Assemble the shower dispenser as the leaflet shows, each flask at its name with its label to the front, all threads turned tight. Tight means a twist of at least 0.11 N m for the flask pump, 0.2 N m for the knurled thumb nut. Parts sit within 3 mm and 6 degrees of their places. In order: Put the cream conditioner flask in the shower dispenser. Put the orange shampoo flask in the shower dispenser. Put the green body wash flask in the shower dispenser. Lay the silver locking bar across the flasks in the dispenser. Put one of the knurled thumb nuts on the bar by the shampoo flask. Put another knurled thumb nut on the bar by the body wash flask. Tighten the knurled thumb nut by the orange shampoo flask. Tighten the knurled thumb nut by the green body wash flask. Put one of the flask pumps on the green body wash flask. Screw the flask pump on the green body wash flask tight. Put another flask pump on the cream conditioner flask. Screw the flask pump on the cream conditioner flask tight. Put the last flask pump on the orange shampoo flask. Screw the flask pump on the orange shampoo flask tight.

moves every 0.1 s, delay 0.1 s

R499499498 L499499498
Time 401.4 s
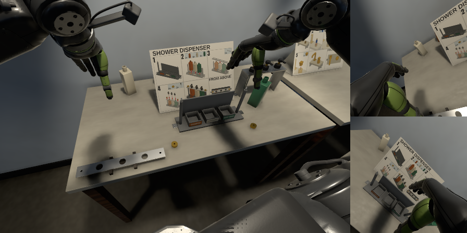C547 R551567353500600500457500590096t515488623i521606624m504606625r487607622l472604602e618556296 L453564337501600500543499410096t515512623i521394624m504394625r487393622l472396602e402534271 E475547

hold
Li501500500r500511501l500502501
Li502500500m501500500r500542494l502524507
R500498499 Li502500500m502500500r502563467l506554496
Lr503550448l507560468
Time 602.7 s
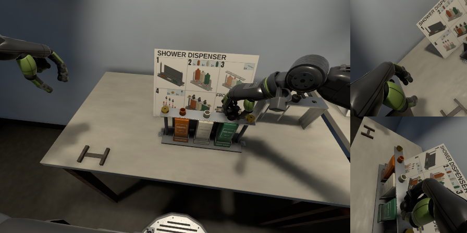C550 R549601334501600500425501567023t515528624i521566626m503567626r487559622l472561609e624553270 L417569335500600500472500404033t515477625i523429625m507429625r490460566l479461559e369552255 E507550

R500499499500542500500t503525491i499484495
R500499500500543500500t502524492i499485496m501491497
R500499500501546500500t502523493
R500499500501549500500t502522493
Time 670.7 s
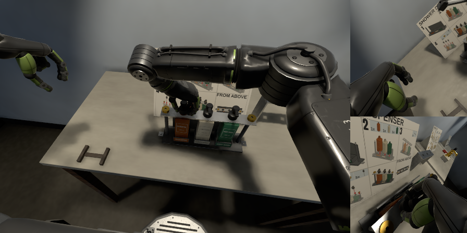C550 R507600340500600500596500527023t514528624i521566626m503566625r488560622l472562609e553544307 L418569335500600500472500404033t515477625i523429625m507429625r490460566l479461559e370551255 E507550

R501497498500500500500
Rt501511497i500493498m501496499
R501498499500499500500t499500500i500499500m500499500
Rt500498500i500502500m500502500r500502500l500502500
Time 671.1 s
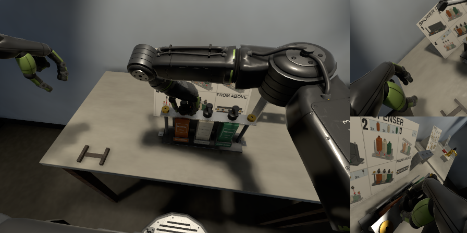C550 R507600340500600499596500528024t515527624i522567626m503566626r488560622l472562609e553544307 L418569335500600500472500404033t515477625i523429625m507429625r490460566l479461559e370551255 E507550

R501498499500499500500t500496500i500504500m500504500r500505500l500505500
Rt501491500i500510500m500509500r500511500l499514500
Rt501488500i500511500m500512500r500516500l499517500
R501499498500499500500t500492500m500508499l500513500
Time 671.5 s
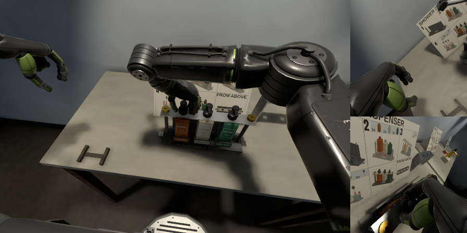C550 R507600341500600499596500529039t515520624i522574626m503573626r488568622l471572610e553544307 L418569335500600500472500404033t515477625i523429625m507429625r490460566l479461559e370551255 E507550

Rt500497500i500503499r500509500l501506499
R501499499500498500500m501501500
R501499499500497500500
R501499499500494500500
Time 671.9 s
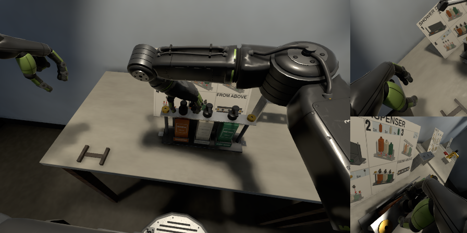C550 R506600340501600499595500531050t515514624i522579625m504579625r488579622l472581609e553544307 L418569335500600500472500404033t515477625i523429625m507429625r490460566l479461559e370551255 E507550

R501499499500489500500
R501499499500476501500e513487498
R500499498500458501500e524476495
R501499498500447500500
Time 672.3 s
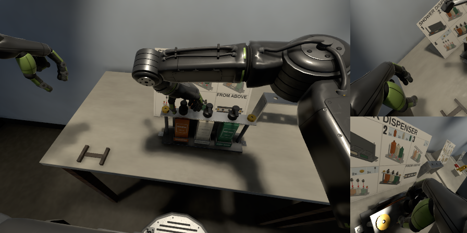C550 R506600340500600500582500557050t515514624i522579625m504579625r488580622l472581609e557541307 L418569335500600500472500404033t515477625i523429625m507429625r490460566l479461559e370551255 E507550

R501499497499444500500
R501499498499443500500
R501499498500442501500
R501500498499445501500e546508486
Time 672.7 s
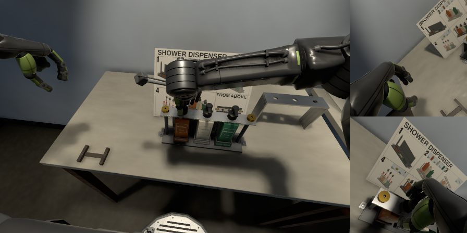C550 R506600340501600499511500599050t515514624i522579625m504579625r488580622l472581609e575536304 L418569335500600500472500404033t515477625i523429625m507429625r490460566l479461559e370551255 E507550

R501499498499449501500
R501499499500452501500
R501499499500457501500
R502499500500462501500
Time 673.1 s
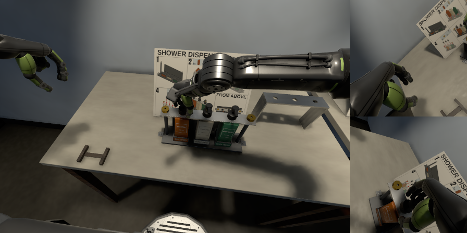C550 R506600339502600500439501579050t515514624i522579625m504579625r488580622l472581609e592540298 L418569335500600500472500404033t515477625i523429625m507429625r490460566l479461559e369552255 E507550

R502499500499464501500
R501500500499464501500
R500499499500463501500e495533506
R501499499500461500500e487546508
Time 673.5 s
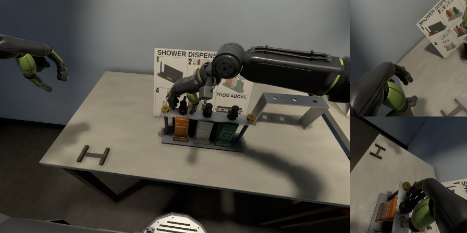C550 R506600340501600500406501535050t515514624i522579625m504579625r488580622l472581609e596547297 L417569335500600500472500404033t515477625i523429625m507429625r490460566l479461559e369551255 E507550

R502500499500456500500e474544513
R502500499500451500500
R501500498500464500500
R500498499500485500500
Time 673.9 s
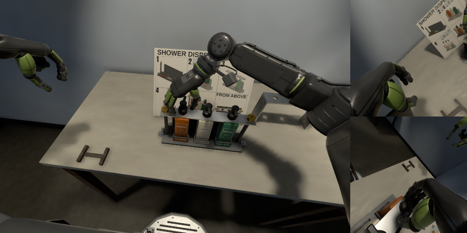C550 R506600340500600500405500470050t515514624i522579625m504579625r488580622l472581609e586563302 L417569335500600500472500404033t515477625i523429625m507429625r490460566l479461559e369551255 E507550

hold
hold
hold
hold
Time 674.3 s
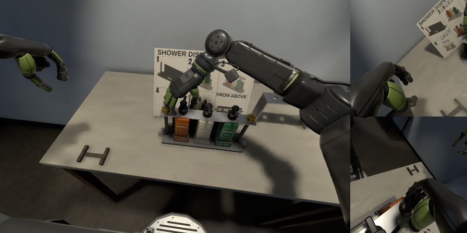C550 R506599340500600500407500464050t515514624i522579625m504579625r488580622l472581609e583563303 L418568335500600500472500404033t515477625i523429625m507429625r490460566l479461559e369551255 E507550

R501499499500502500500t500510500i499491500m500490500r500490500l501489500
R501499499500503500500t500513500i499489500m500488500r500488500l501486500
R501499499500503500500t500512500i500489500m500488500r500487499l500487500
R501499499500504500500t500510500i500489500m500494500r500494499l500495500
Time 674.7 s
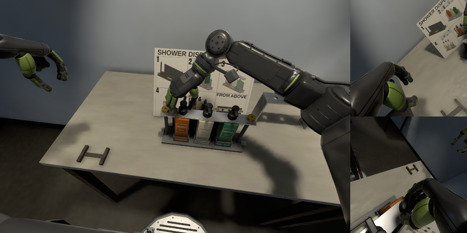C550 R507600340500600500406500467030t515524624i521570625m504570626r488570622l473569609e584563303 L418569335500600500472500404033t515477625i523429625m507429625r490460566l479461559e370551255 E507550

R501499498501509500500t500497500i500499500m500494500r500494500l500496500
R501499498501516500500t501505498i500499499m500498499r500497500l500498500
R501500499500529500500t503518495i500494498m500496498
R500500499500541500500t504528491i499489497m500495497
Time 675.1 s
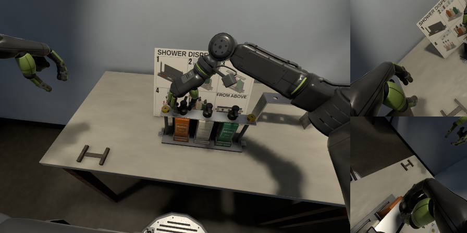C550 R507600340501600500401501486026t514525624i521567625m504566626r488563622l472565609e587563301 L418569335500600500472500404033t515477625i523429625m507429625r490460566l479461559e370551255 E507550

R500499498501544500500t503522493i499490497e521486490
R500499498501543500500t503524492i499487496m500492497
R500499499500543501500t503526490i499484495m501491496e505490498 Le501500500
R499499499500543501500
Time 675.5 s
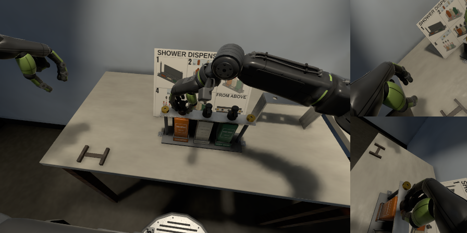C550 R506600340501600500413501549023t515529624i521568625m503567625r488563621l472564609e596558298 L417569335500600500472500404033t515477625i523429625m507429625r490460566l479461559e369552255 E507550

R499498499500545500500t503528490i499482495m501489497r500498500l500498500
R499498500500546500500
R500498500501548500500
R500498500501548499500
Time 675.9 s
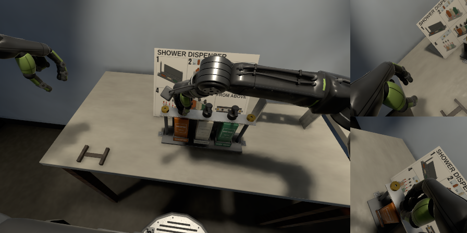C550 R506600340500600499463500593023t515529624i521567625m504566626r488561621l472563609e592555300 L417569335500600500472500404033t515477625i523429625m507429625r490460566l479461559e369551255 E507550

R500498500500549499500t503527490i500483495
R500498500500549500500t502526490e455492514
R500498499500549500500e455473510
R501498499500549499500t503525491i499485495e451461506
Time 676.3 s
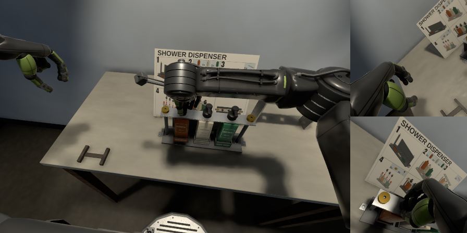C550 R506601340499600500535501594023t514529624i522567625m504567626r488561621l472563609e576555306 L418569335500600500472500404033t515477625i523429625m507429625r490460566l479461559e369552255 E507550

R501498499500542499500t504524491e458470502
R501497499500530499500t504524492
R502497499499521500500
R502498499499518500500e484502501
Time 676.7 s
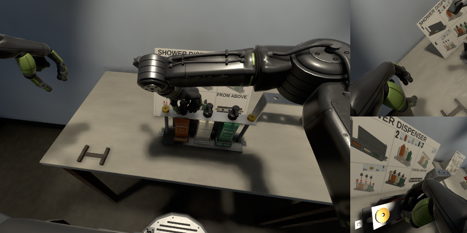C550 R506600340500600500578500562023t514529624i522567625m504567626r488561621l472563609e561542307 L418569335500600500472500404033t515477625i523429625m507429625r490460566l479461559e370551255 E507550

R502498499500518500500
R501498499500517500500
R501498498500515500500t507524492i498487496m500490496
R501498498500510500500
